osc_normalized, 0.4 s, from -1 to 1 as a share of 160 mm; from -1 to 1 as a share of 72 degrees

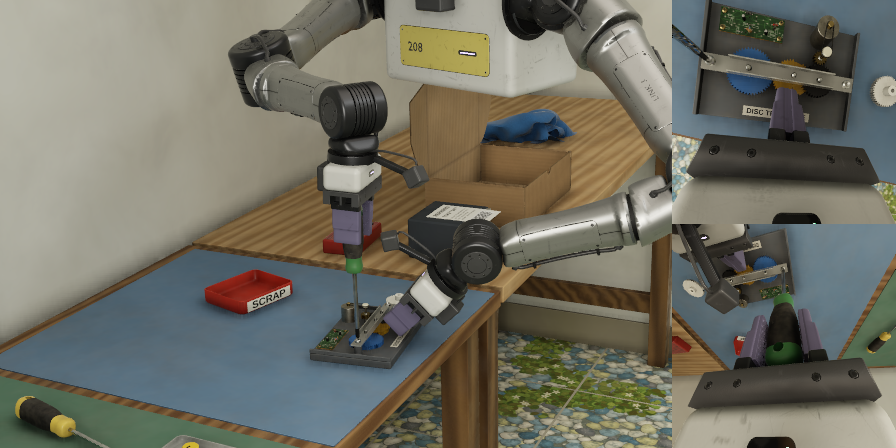R 480 197 202, 3 -4 -100, 89 46 1, 33. L 395 192 34, 34 -62 -70, -88 -48 0, 0. Base. Camera 1454 1329 707, -61 -73 -31, -76 65 -5

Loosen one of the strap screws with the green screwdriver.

[-0.003, -0.008, -0.052, -0.002, 0.006, 0.159, 1.00, 0.000, 0.000, 0.000, 0.000, 0.000, 0.000, 1.00, 0.000, 0.000, 0.000]
